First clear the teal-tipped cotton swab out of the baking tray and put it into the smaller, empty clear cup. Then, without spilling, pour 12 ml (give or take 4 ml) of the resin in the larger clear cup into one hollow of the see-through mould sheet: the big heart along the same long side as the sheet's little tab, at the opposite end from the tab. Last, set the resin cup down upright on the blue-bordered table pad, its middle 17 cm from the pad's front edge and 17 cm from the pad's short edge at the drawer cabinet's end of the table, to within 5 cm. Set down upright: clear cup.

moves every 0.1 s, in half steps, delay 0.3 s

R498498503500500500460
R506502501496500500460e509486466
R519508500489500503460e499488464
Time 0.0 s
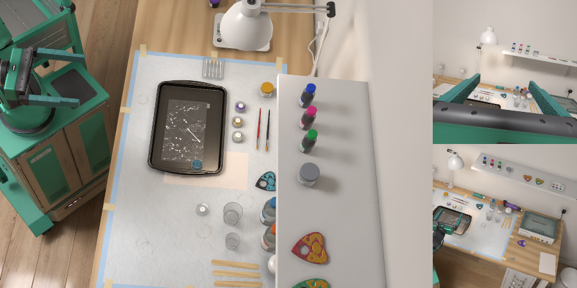C561 R433786449599513500501498400128e331751531

R540518499481500505500e506484459
R560528498471500508460e527476456
R586540494460500511460
R606550493449498513460
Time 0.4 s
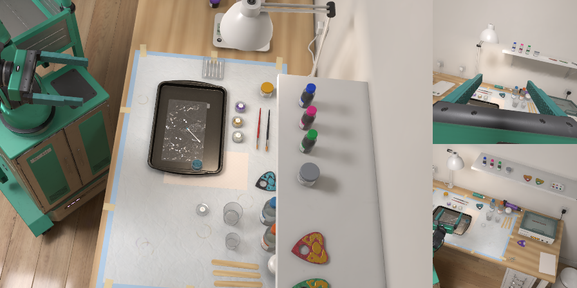C561 R436787449599514500501493400102e329751531

R616556492444496515460
R623560492442496518469
R625562493439494519500
R625564495438492520500
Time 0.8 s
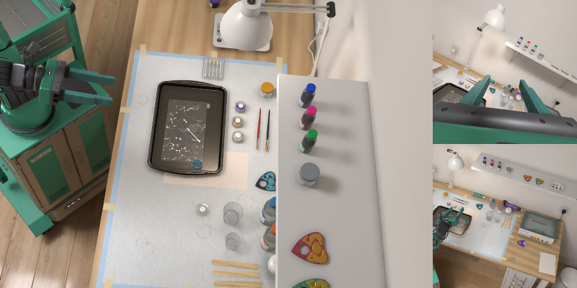C561 R455796447598521496504464407062e333748526

R620570499437492522500
R609574507436492524500
R598582514435490525500
R578586522435490528500
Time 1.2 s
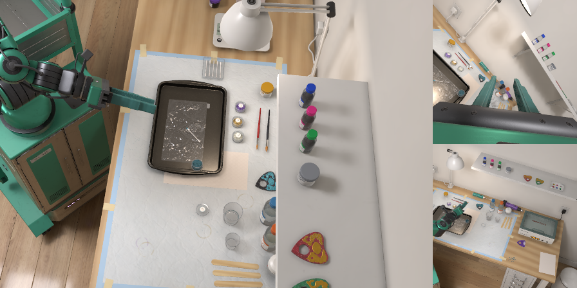C561 R481810445594531490516429431046e345742515

R557590533438492532500
R540596541438492535500
R519602552441490539500
R499610563440490543500
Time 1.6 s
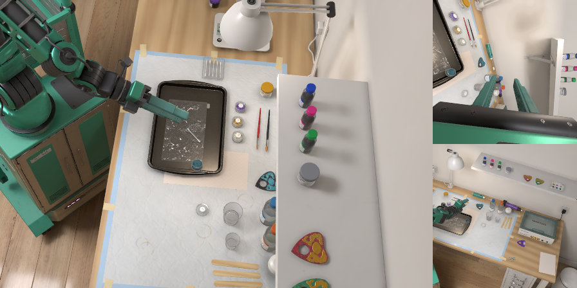C561 R500827448589542480535411471046e358739503

R480610570445490543500
R469612577448490545500
R465614579452488548500
R467610576457486551500
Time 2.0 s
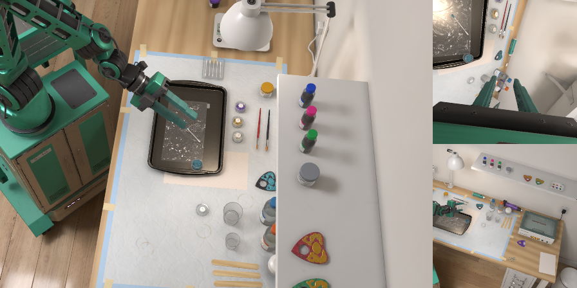C561 R504849459577553466560421512046e373738495

R478608569460480553500
R494604560465476553500
R510590544471476550500
R520574532477476545500
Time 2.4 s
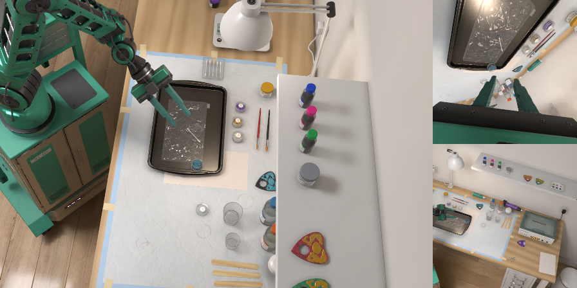C561 R497872475561564454579454541046e401744491

R522552521483478534500
R516532512489484521500
R509516508495492511500
hold
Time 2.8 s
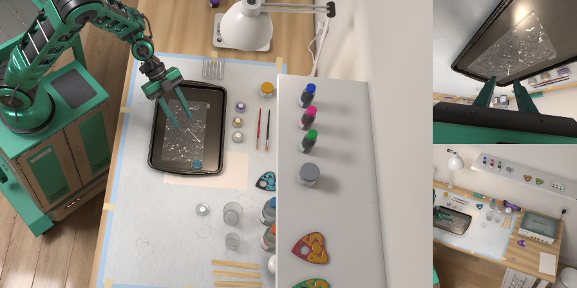C561 R500890483547572449579492561046e426755494

hold
R498498503500500500500
hold
R500502500500500500467
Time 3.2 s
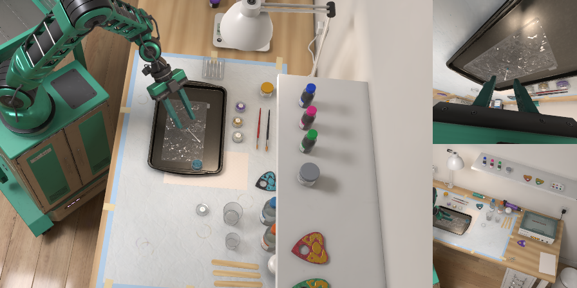C561 R502893484544574449576500565046e432759494

R508512495
R514524490
R516532489
R514532490
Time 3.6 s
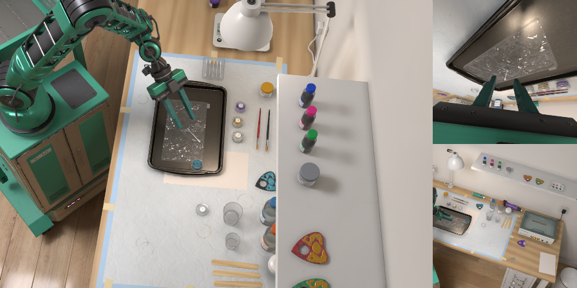C561 R502894484544574449576500565046e432759494

R508524495499500502500
R502516497
R500508500500500500500
R499502502
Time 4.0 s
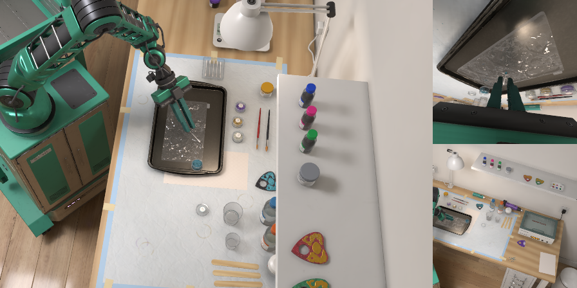C561 R505900482544574449576500565013e438763493

hold
hold
hold
hold
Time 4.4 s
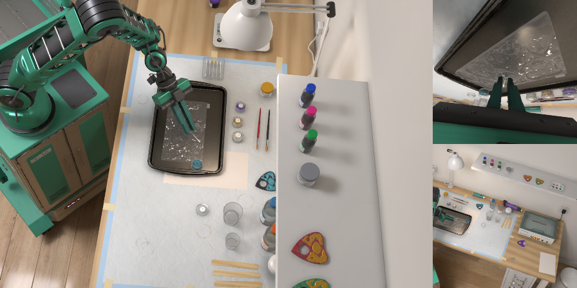C561 R506902481543574449576501565013e440765493

R498496503
hold
hold
hold
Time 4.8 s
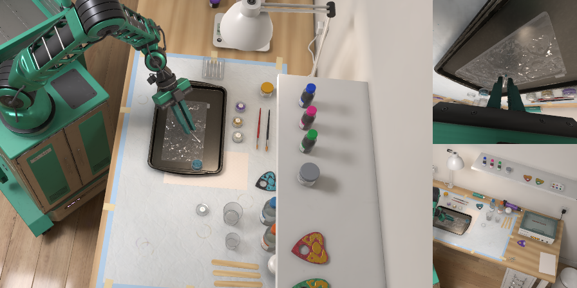C561 R506902481543574449576501565013e440765493

R496498502
R496496502
hold
R499498502
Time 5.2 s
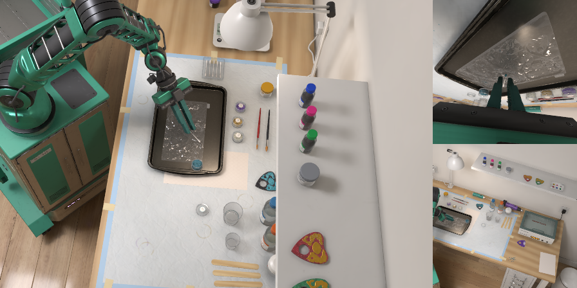C561 R506902481543574449576501565013e440765493

hold
hold
R499498502500500500487
hold
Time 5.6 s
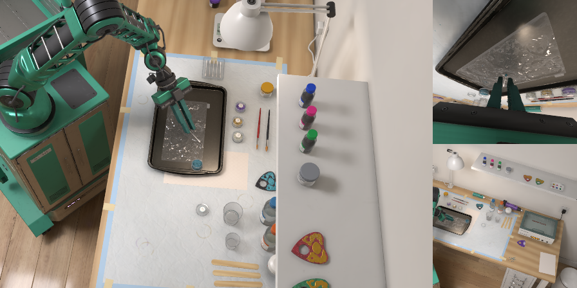C561 R505901481543574449576501565013e439765493

hold
hold
hold
hold
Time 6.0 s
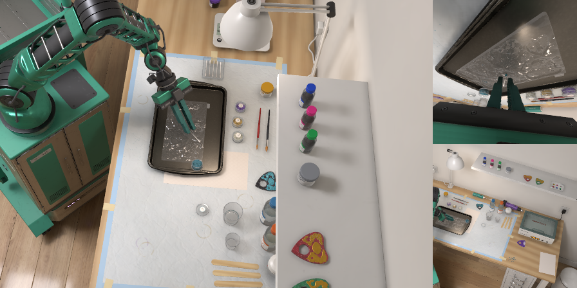C561 R506901481543574449576500565013e439764493

hold
hold
hold
R499494502500500500540
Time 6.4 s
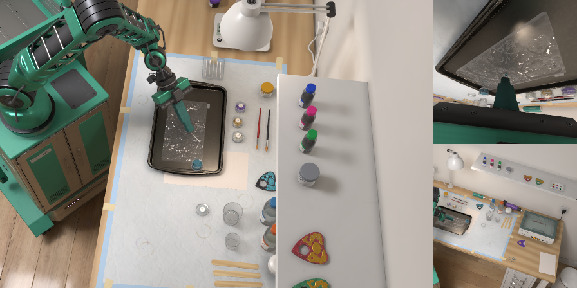C561 R506901481543574449576500565000e439764493

R498486503
R493478507
R490472513
R489472514
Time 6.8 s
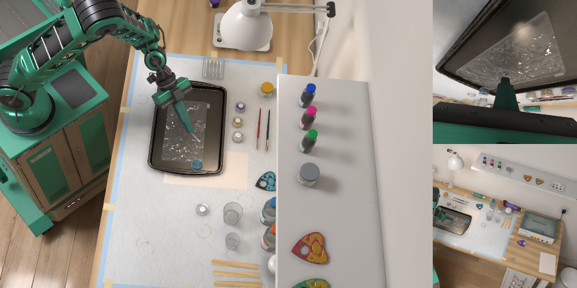C561 R506901481543574449576500565000e439764493

R490474513
R492484509
hold
hold
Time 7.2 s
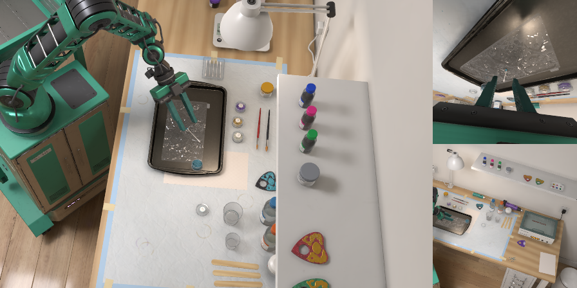C561 R504896483543574449576500565040e435761494

hold
R503510495500500500473
R508522491
R509530489
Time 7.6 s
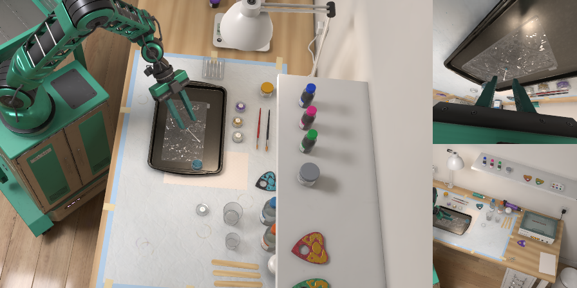C561 R503894484543574449576500565040e433760495

R507526493
R503522495
R501516498
hold
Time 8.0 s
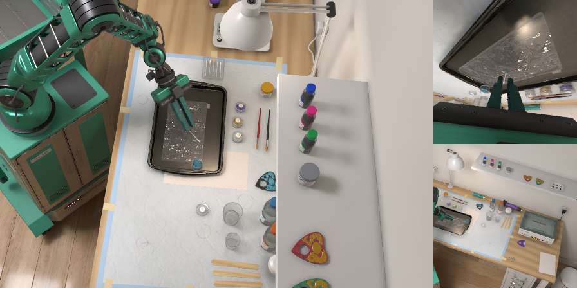C561 R505899482543575449576500565013e437762494

hold
hold
R499498502500500500487
hold
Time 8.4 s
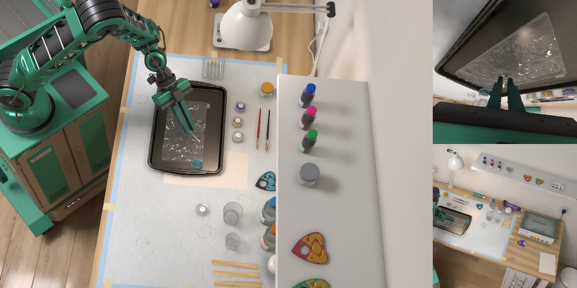C561 R506902481543575449576500565013e440765494

hold
hold
hold
hold
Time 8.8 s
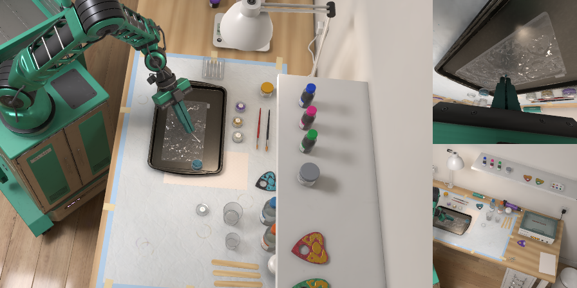C561 R506902481543575449576500565002e440765493

hold
R498482499501502498500
R500464496502504497500
R504442482507508493500
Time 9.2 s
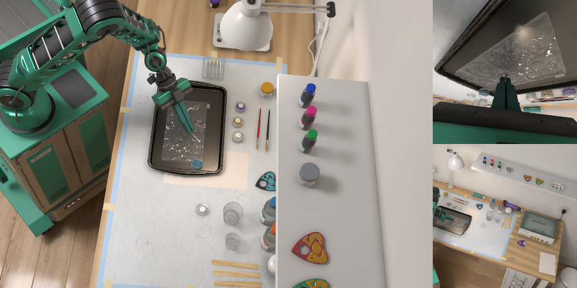C561 R506902481543575449576500565002e440765493

R512430465512516489500
R520422442523528481500
R527428427530538474500
R528446416536544468500
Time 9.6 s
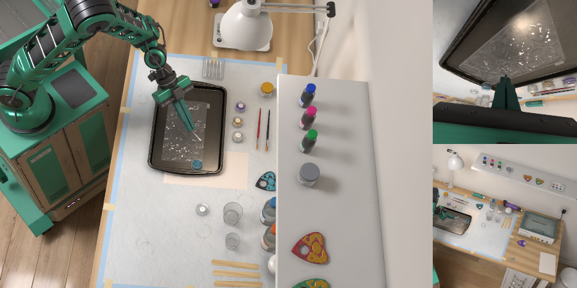C561 R506894478544575450579495562002e434760492

R529466415539548468500
R531482413541552469500
R529488415542552470500
R529492415542552470500e503516427
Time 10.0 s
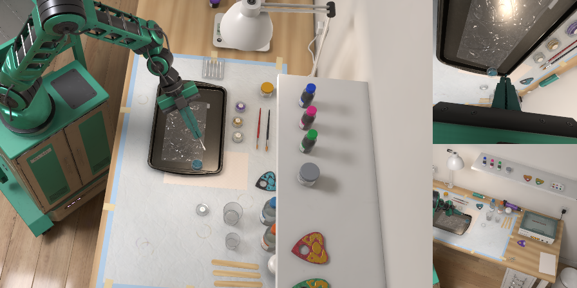C561 R512881463545577454589468533002e419751483

R529490415541554471500e507520424
R531490416540556473500
R531490416542556474500
R529490415541556476500
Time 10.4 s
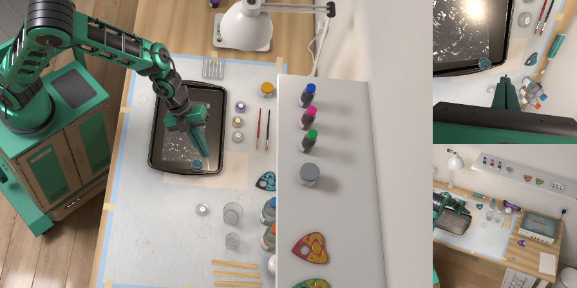C561 R519879444545580461583446486002e414751472

R529490412540556478500
R529488415540556478500
R529492415539558479500
R529490415539558482500
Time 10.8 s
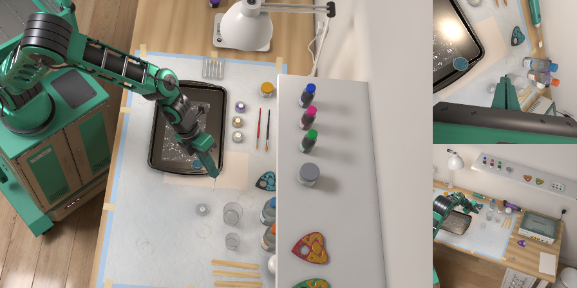C561 R525877426544583467558445439002e413753461

R531492413539558482500
R530496410537558483500
R532504411535554486500
R528512416528546489500
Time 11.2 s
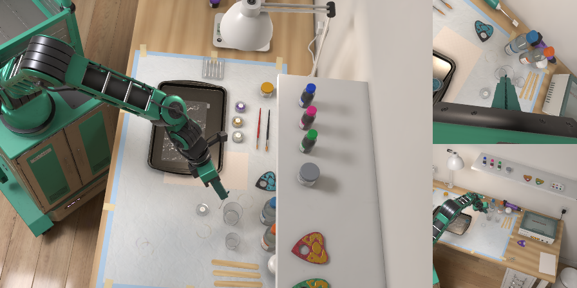C561 R532876407543586474518463409002e414759449

R522518431520534491500
R516516451513522494500
R511512467507512497500
R504504486503506499500
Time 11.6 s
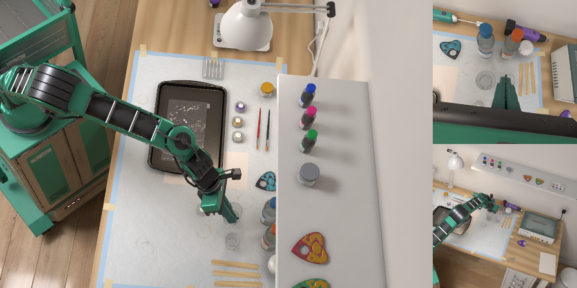C561 R538877389542588478481485403002e418768436

hold
hold
hold
hold
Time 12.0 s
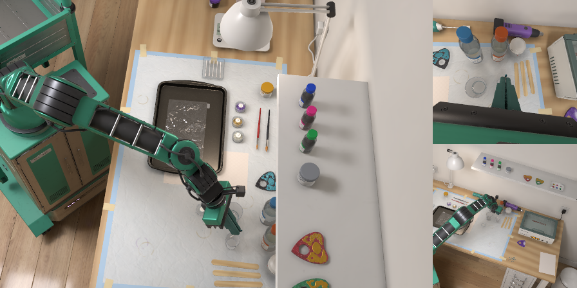C561 R540880383542588479473491404002e421774430

R500508500498500499500
R501522498
R500530500
R500530500
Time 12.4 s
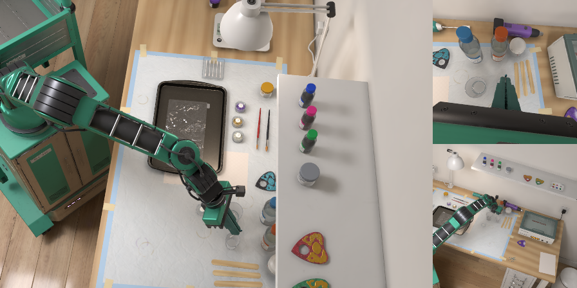C561 R540880383542588479473490404002e421774430

R499530502
R499534502
R498526503
R498522503
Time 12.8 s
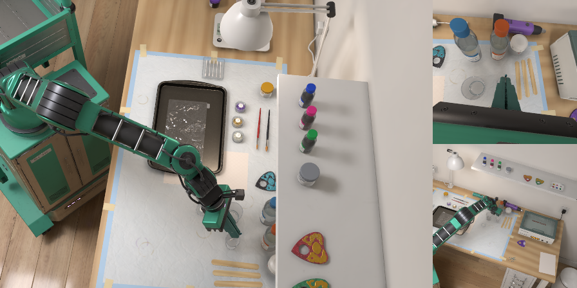C561 R541887383542588479473490404002e423776429

R499510502
R499504502
hold
hold
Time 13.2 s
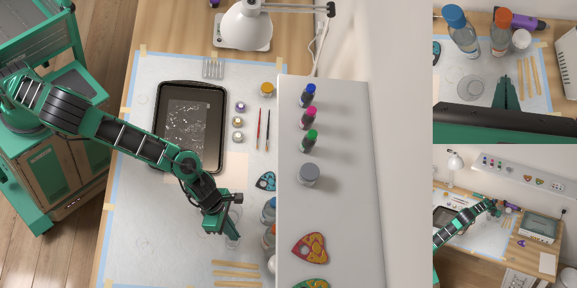C561 R541893383542588479473490404002e424779427

R499496502500500500520
hold
hold
hold
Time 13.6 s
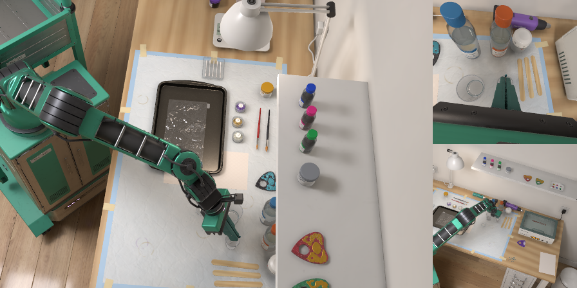C561 R541893383542588479473490404002e424779427

hold
hold
R495488504
R490472505
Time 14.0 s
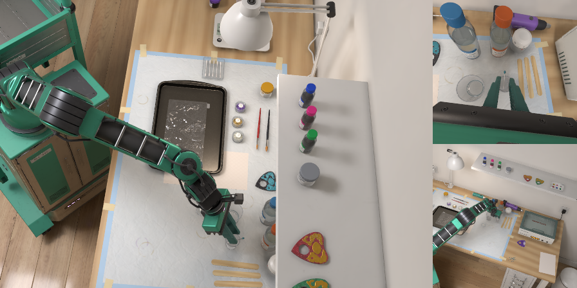C561 R541893383542588479473490404022e424780427

R480450513499500497500
R472434523499500494500
R465440544498498485500
R462472573499498471500
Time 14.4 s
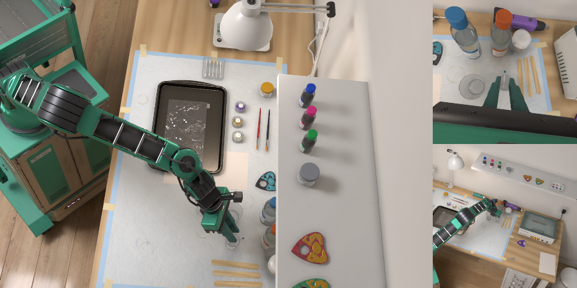C561 R540890383542588479473490404022e423778427

R459500585501498465500
R463508586502496463500
R471508569503496469500
R480506547504496479500
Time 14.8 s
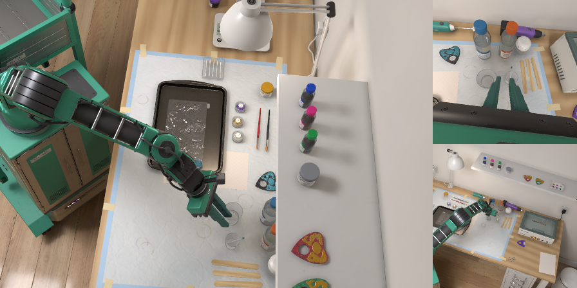C561 R533881394554581478472493404022e411767431

R488502530503498488500
hold
hold
hold
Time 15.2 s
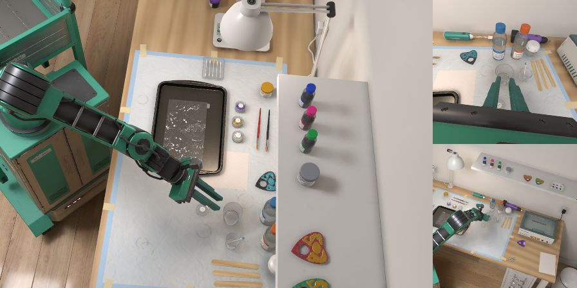C561 R527883407570569481474499404022e401763431

hold
R506508499500498500540
R512518496500498500540
R519528493500500500540
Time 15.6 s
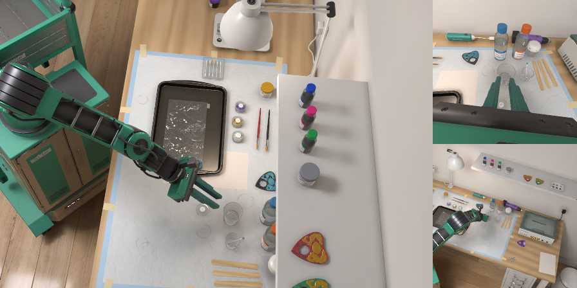C561 R527883407570568481474500404022e400763430

R523526493499500497540
R531538491500500500540
R538546488500500500514
R545550488
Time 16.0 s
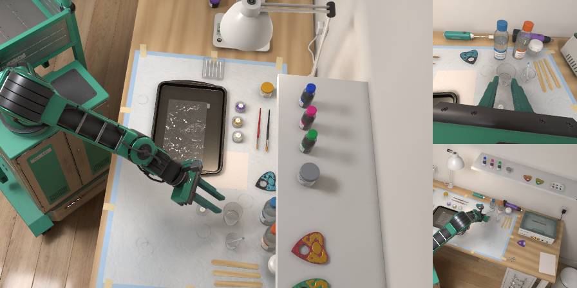C561 R530888406571568481474500403048e403766428

R543546487
R536534494
R525524494
R511510497
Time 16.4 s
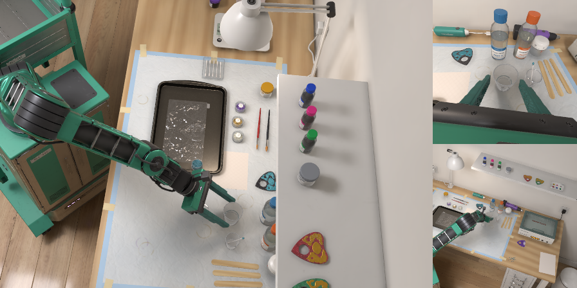C561 R539898404571568482475500403076e411775421

hold
hold
hold
hold
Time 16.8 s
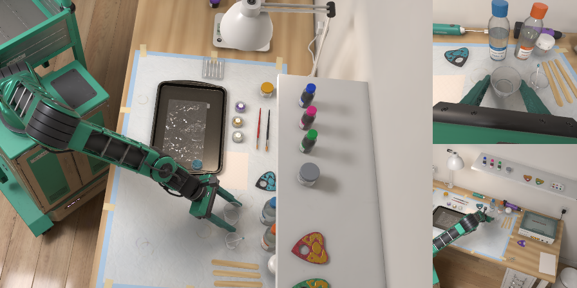C561 R543903402571568481474500403076e417782419

R499496502500500500470
hold
hold
hold
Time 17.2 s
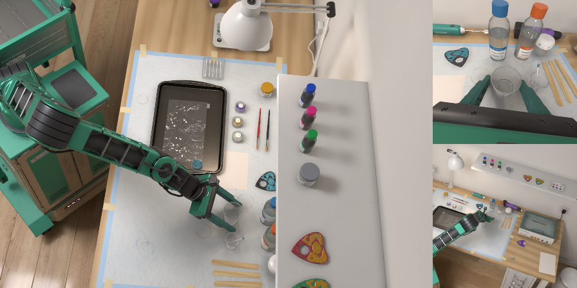C561 R543902402571568481474500403076e417782419

hold
hold
hold
hold
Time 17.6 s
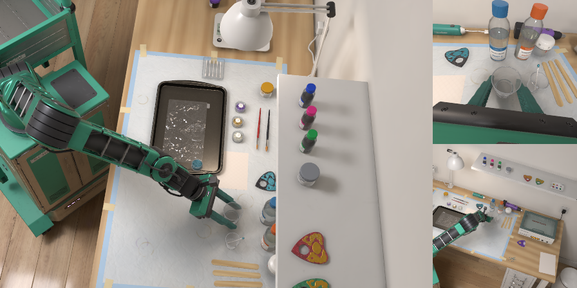C561 R543902402571568481474500403056e417782419

R498490503
R496476507
R489456517
R479440530500498500500
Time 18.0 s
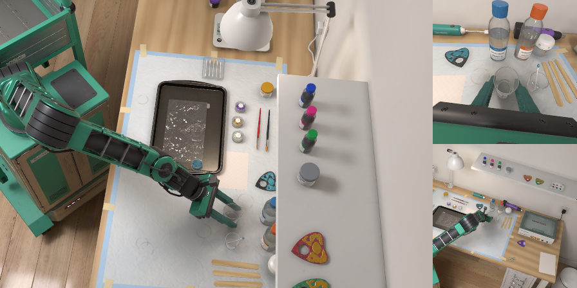C561 R543902402571568481474500403049e417782419

R467436550501494503500
R452448569502492508500
R441466588502490513500
R434488595503488518500e486474527
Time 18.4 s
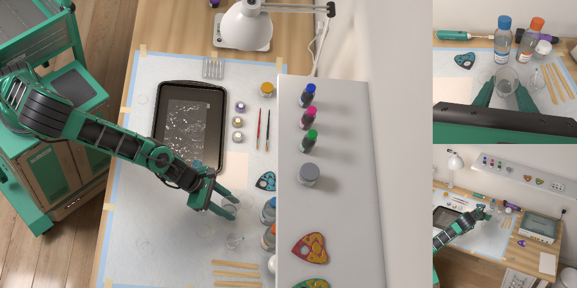C561 R540893407571568482475500403048e413776423

R429498602505486519500
R432504599505488519500
R431504600503488521500
R431504600502488523500
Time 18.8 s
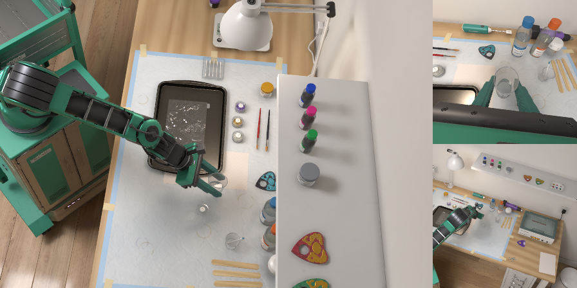C561 R528888425565575489483500401048e406764433

R429502599502486523500
R434504595502486523500
R438506584500488526500
R450508561502492532500
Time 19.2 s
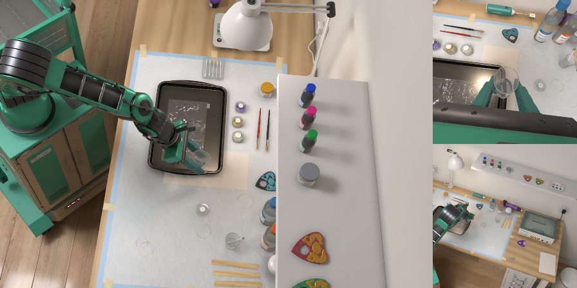C561 R514889445554584495492500400048e402756444

R463510541501496536500
R473512525502498539500
R481510516500498538500
R484510507499498539500
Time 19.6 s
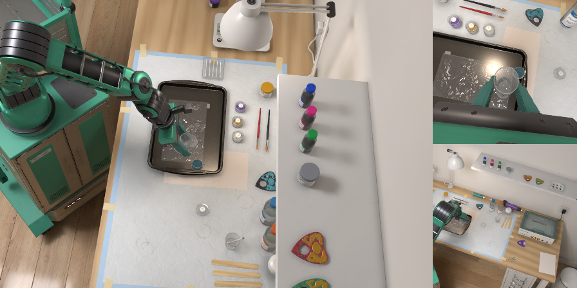C561 R502891460536593499499500400048e402752453

R487510506499500539500
R491510504500500538500
R492508502500500538500
R493508500500500538500
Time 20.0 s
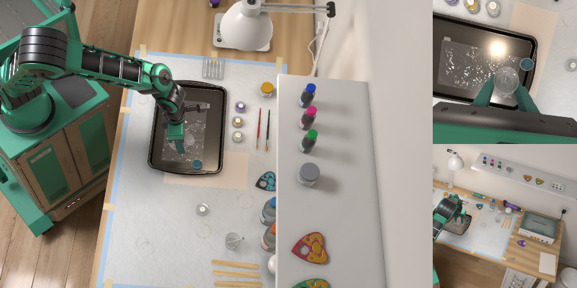C561 R498894463510600500500499400048e412755453

R494508501499500535500
R496506502499500528500
R496500502499500516500
hold
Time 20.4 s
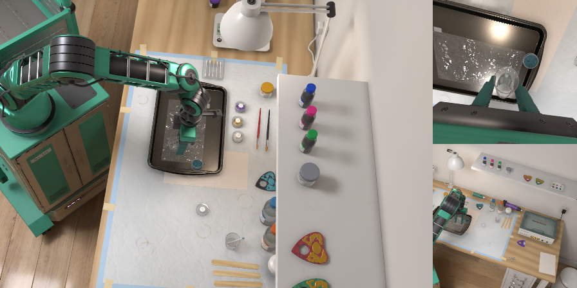C561 R497896463482598500500500400048e427764455

R497498501499500502500
hold
hold
R499498502
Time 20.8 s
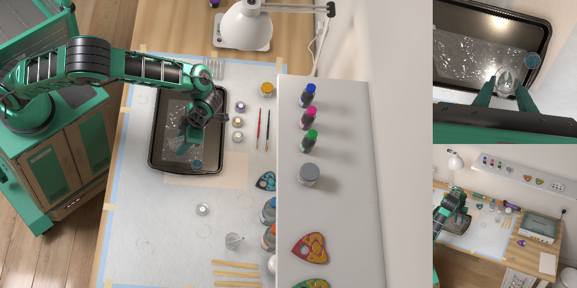C561 R496897463472596500500500400048e436769458

hold
hold
hold
hold
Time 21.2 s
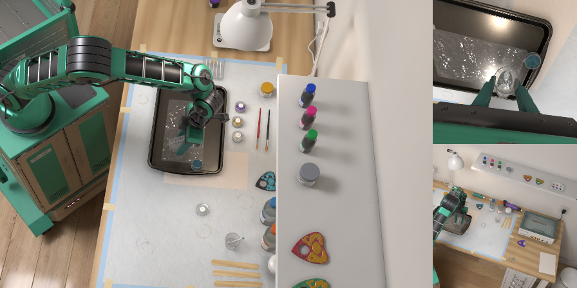C561 R496897463472596500500500400048e436769459

hold
hold
hold
R497500498501500510500
